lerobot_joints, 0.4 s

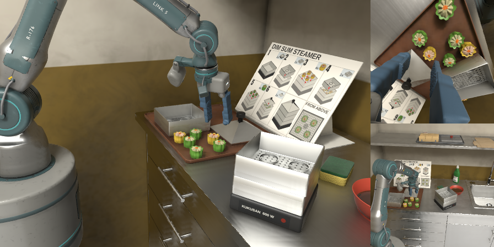R joints 18 20 106 17 46 -65, 563 -121 93, 21 15 -97, -58 82 0, 47. Torso joints 141. Camera 84 -932 446, 41 83 -37, 90 -43 2
{"j1.pos": 18.4, "j2.pos": 20.2, "j3.pos": 106.2, "j4.pos": 17.2, "j5.pos": 45.7, "j6.pos": -64.8, "grip.pos": 52, "t1.pos": 141.3}

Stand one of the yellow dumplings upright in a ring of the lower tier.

{"j1.pos": 17.0, "j2.pos": 20.8, "j3.pos": 106.3, "j4.pos": 17.9, "j5.pos": 45.5, "j6.pos": -67.5, "grip.pos": 52, "t1.pos": 141.4}
